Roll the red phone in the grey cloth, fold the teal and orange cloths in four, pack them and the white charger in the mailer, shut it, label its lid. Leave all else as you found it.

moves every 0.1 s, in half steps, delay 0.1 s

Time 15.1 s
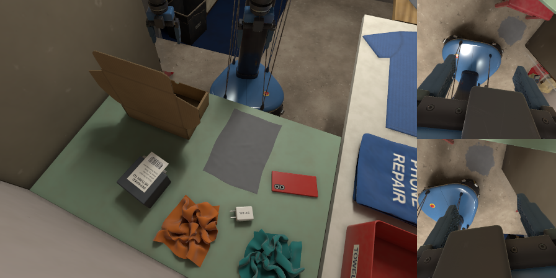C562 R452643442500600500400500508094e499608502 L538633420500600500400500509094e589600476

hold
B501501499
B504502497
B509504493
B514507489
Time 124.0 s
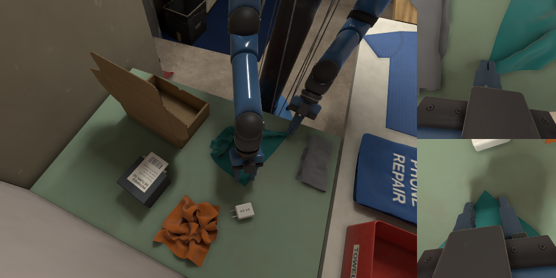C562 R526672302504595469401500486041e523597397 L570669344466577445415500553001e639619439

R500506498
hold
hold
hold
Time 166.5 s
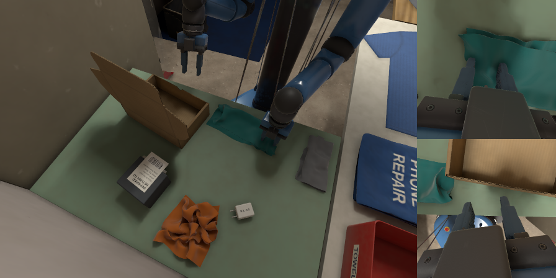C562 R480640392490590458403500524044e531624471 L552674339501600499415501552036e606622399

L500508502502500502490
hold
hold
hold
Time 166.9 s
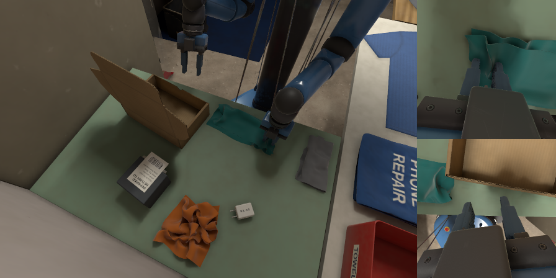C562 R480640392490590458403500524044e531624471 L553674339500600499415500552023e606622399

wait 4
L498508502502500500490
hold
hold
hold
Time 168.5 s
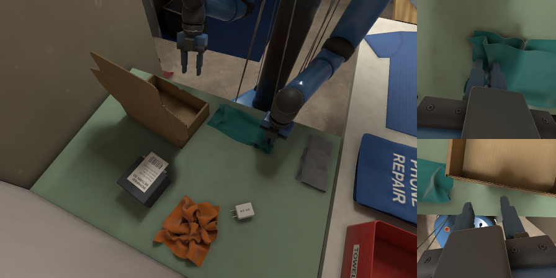C562 R480640392490590458403500524044e531624471 L552674339500600499415500552013e606622399

hold
hold
hold
hold
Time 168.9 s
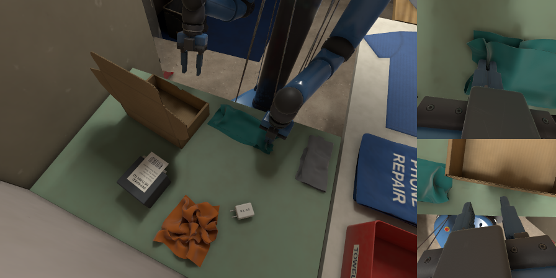C562 R480640392490590458403500524044e531624471 L552674340500600499415500552004e606622399

hold
hold
hold
hold
hold
hold
L500506500
hold
hold
L502508500
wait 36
L500500500
L500498500
L500494500502502500495
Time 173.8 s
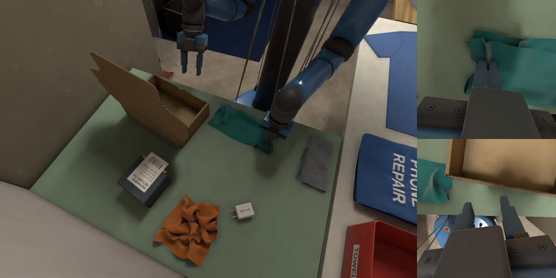C562 R480640392490590458403500524044e531624471 L552674340500600499415500552003e606622399

L498488502
L498482502
L498482502
L498482502
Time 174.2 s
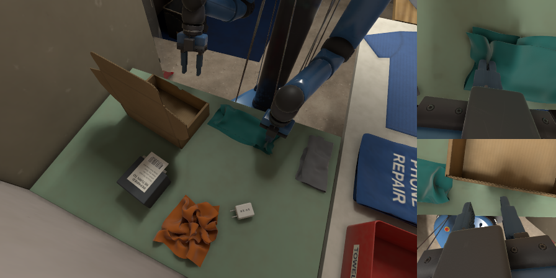C562 R480640392490590458403500524044e531624471 L552671340500600500415500553002e605622399

L496484502
L496488500
L500492500
hold
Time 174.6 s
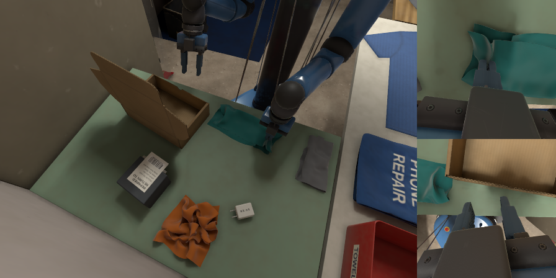C562 R480640392490590458403500524044e531624471 L551668340500600500415500553002e605621398

L500498500
hold
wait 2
L498496502
L496490504
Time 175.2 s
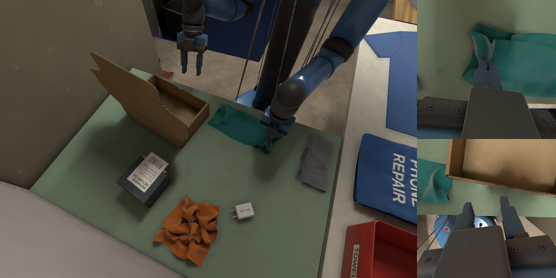C562 R480640392490590458403500524044e531624471 L551668340500600500415500553002e605621398

L492484505
L490480507
L490478507
L490478507
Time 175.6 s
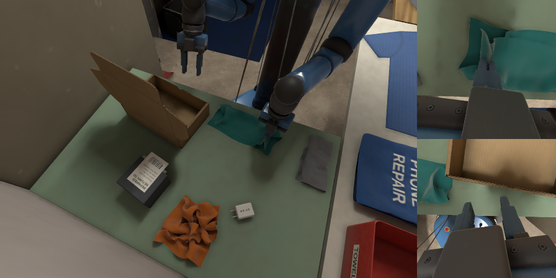C562 R480640392490590458403500524044e531624471 L549663342500600500415500553002e604621398

L490478507
L490480507500498500500
L492484505
L494488502
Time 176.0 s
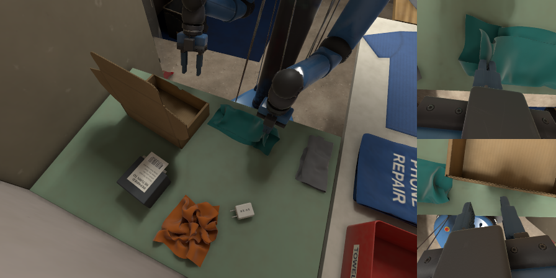C562 R480640392490590458403500524044e531624471 L547659343500600500415500552002e602621397

hold
hold
hold
L506508498
L512518495
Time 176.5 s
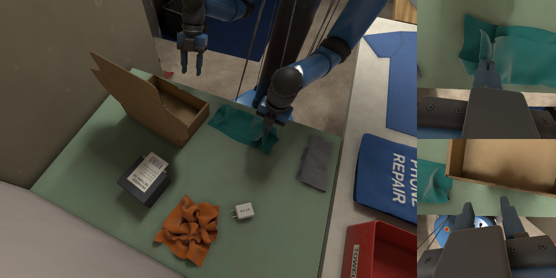C562 R480640392490590458403500524044e531624471 L547659343500600500415500552002e602621397

L515528491
L517532491
L515532491500500502500
L512530493
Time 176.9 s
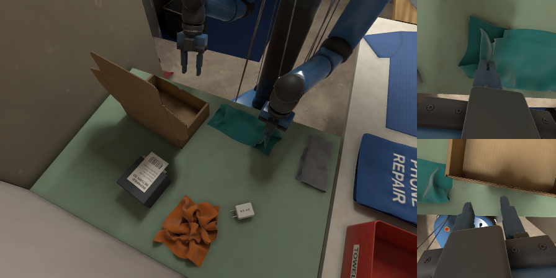C562 R480640392490590458403500524044e531624471 L550665341500600500415500552002e605621398

L508526495
L504522498
L502522498
L502520498
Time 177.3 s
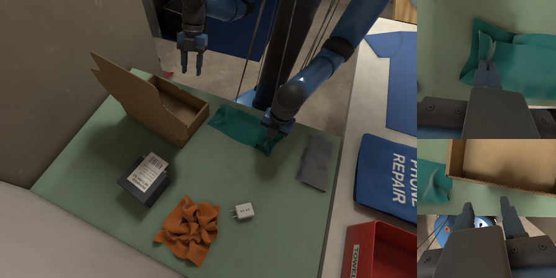C562 R480640392490590458403500524044e531624471 L552671340499600500415499552002e606622399

L502514500
L500508500
hold
L500500500
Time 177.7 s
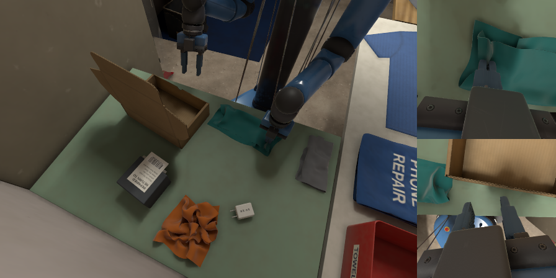C562 R480640392490590458403500524044e531624471 L552674340499600500415499552002e606622399

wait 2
L502500500500500500540
L504500498500500500540
L506502496500500500540
L508502495500500498540
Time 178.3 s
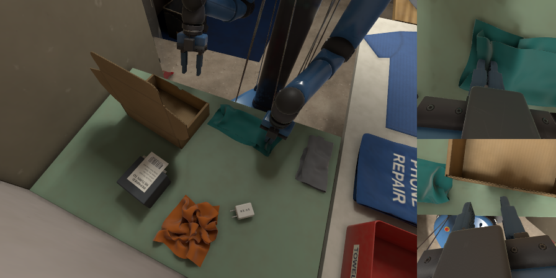C562 R480640392490590458403500524044e531624471 L553674339499600500415499553021e606622399

L508500495500500498533
L506500496
L506500496
L508502495
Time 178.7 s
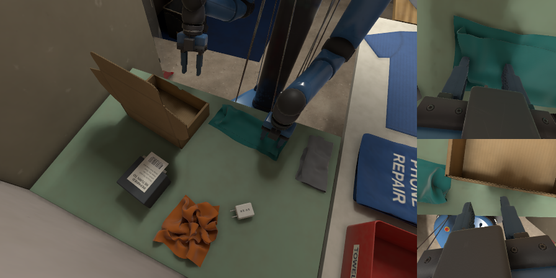C562 R480640392490590458403500524044e531624471 L554674338500600500415500553054e606622399

L508502495
L506502498
L506502498
hold
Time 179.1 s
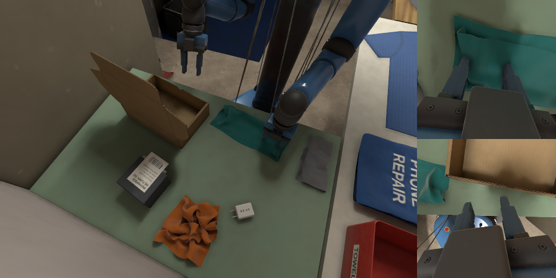C562 R480640392490590458403500524044e531624471 L555674338500600500415500553054e607622399

hold
hold
R515502491500508500540 L500498500500500500540
R535506480502516500540 L500492500
R550508471502524500540 L500488500
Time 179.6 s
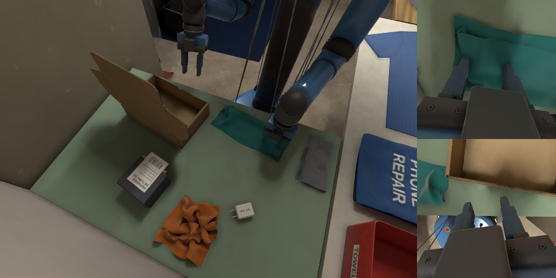C562 R481640391489590459403500526044e531624472 L556674338500600500415500553054e607622399

R558510466500530500540 L502484500
R556512468500532500533 L500484500
R548512473500532500500 L500486500500502500500
R537512476502530498500 L498486500498512502500
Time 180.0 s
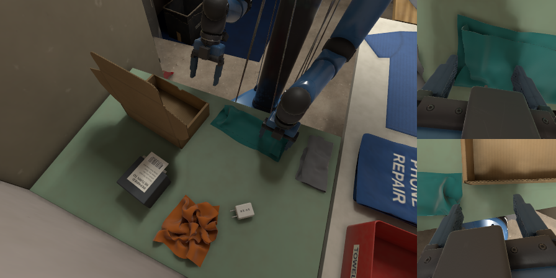C562 R494643384479591464413499549094e527624474 L556671338500600500415500553094e606622398

R527512480502528496500 L498488500496520504500
R523512482504526494500 L496488500496526506500
R521512485504524494500 L494486502497530508500
R519512485504524494500 L494488502497532508500
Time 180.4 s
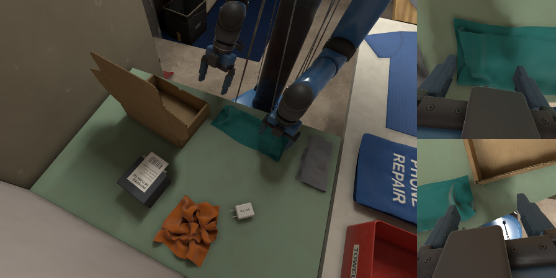C562 R500646379475592471425500566094e524624468 L555668338496600498425499566094e608622400

R519512485504524494500 L494488502495532508500
R515512487504524494500 L492488505495532508500
R515510487504522494500 L490488505496532506500
R513510487504522494500 L490488505496532506500
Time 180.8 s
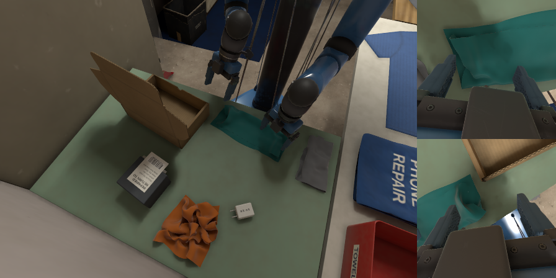C562 R504648376474594478439501579094e523624462 L553665338489599496443497582094e609623401

R511512487504524494500 L490488505495530508500
R509512489504524494500 L492492505495530508500
R509510491506524494500 L492492505497532508500
R507510492506524496500 L492492505497532508500
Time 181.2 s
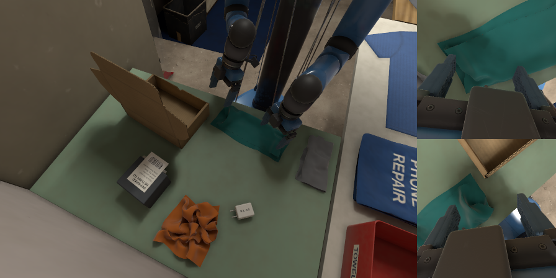C562 R506651374475596486454501589094e523624456 L551663339483598496465498594094e610623403

R505512492504524496500 L494494504495532508500
R504512494502526494500 L494498504497530508500
R502510496501526492500 L494498504498528506500
R502510496501528492500 L494498504498526506500
